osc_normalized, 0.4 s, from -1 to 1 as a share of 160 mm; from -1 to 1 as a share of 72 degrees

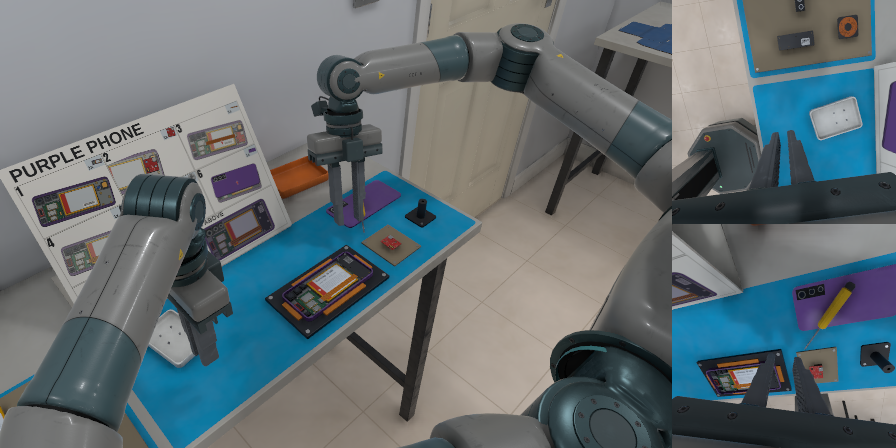R 593 -5 918, -24 15 -96, -37 -93 -5, 30. L 513 372 940, 0 0 -100, 100 -2 0, 13. Base. Camera 83 537 1545, 53 -53 -66, -70 -71 0

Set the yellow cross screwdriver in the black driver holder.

[0.235, -0.417, -0.038, 0.103, 0.220, -0.195, 0.53, 0.000, 0.000, 0.000, 0.000, 0.000, 0.000, 0.80, 0.000, 0.000, 0.000]
